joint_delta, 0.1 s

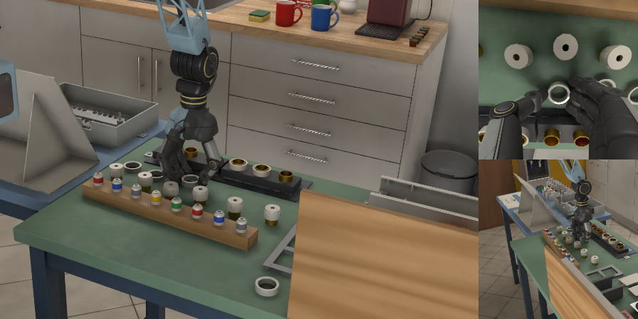R joints 1 69 1 87 -3 24 -93, 769 2 28, 0 0 -100, -9 100 0, 39, tips 0 -31 175, 30 27 177, 0 31 178, -30 27 177. Torso joints 784. Camera -410 -792 742, 79 45 -43, 51 -86 5

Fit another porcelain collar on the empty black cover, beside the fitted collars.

R494474491508520518540485t500507498i500498500m500494498r500498500
